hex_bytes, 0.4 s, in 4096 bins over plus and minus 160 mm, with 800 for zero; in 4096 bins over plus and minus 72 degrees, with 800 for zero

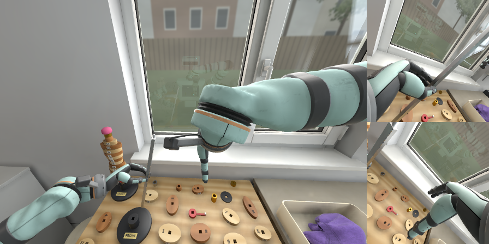R 54 243 249, 2 100 -3, 9 3 100, 81, tips 13 -10 103, 18 89 104, 3 90 105. L -126 337 285, 96 26 -5, -6 -1 -100, 6, tips 13 -31 104, 18 -49 105, 3 -50 105. Base. Head 3 18. Camera 630, 0 43 90, 100 1 0

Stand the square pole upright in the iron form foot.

8057FF8008008008000008008008008008008008008008005CA87B4DD80795E804FFF800800800800800800800800800800800800800800
